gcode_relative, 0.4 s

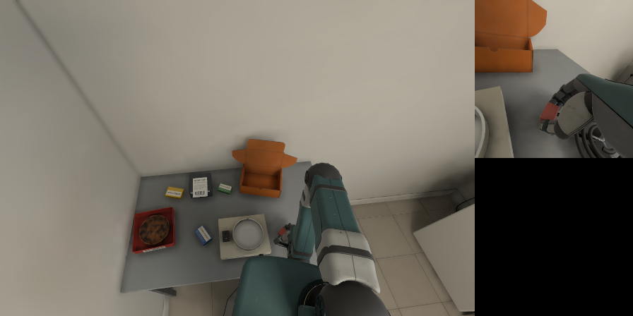R 377 65 846, 23 44 -87, 88 -47 0, 31, tips 15 23 124, 20 69 125, 3 69 125. Base. Camera 11 192 1878, 57 15 -80, 26 -97 0

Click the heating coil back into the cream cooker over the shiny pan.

G91 G1 X-1.6 Y4.0 Z36.2 A0.0 B0.0 C1.0 S16.1
